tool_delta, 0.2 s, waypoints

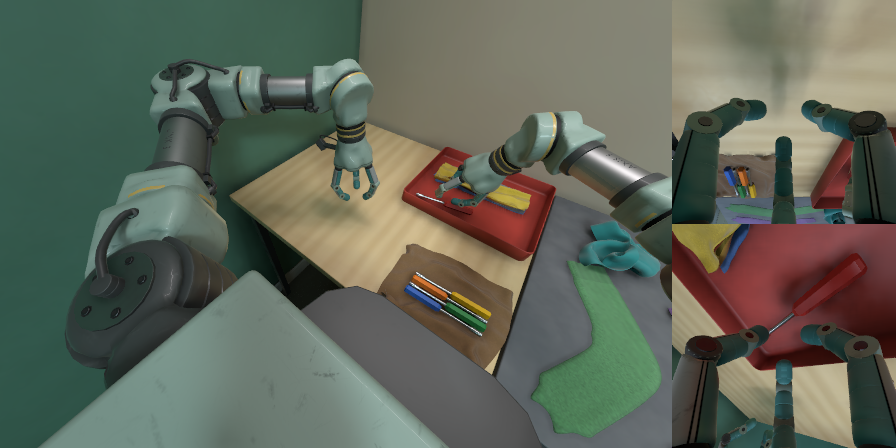R 307 417 452, -24 89 38, -29 31 -91, 36, tips 0 -25 147, 23 13 147, -23 13 147. L 52 395 435, 13 99 -5, 9 4 100, 39, tips 0 28 147, 24 -14 147, -24 -14 146. Base. Camera 481, 0 77 64, 100 0 0

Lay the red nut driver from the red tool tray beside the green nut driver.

R506504498501511505492t500501500i498499500m502499500 L500500500500500500501t500500500i500500500m500500500 B500500500
